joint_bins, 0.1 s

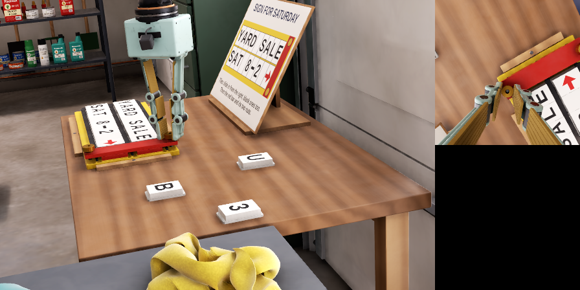R joints -4 45 104 0 31 132, 802 56 55, 0 0 -100, -79 61 0, 24. Torso joints 69. Camera 587 -1341 456, 21 93 -30, 96 -25 -9

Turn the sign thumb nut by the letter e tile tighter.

128 128 128 128 128 128 58 128
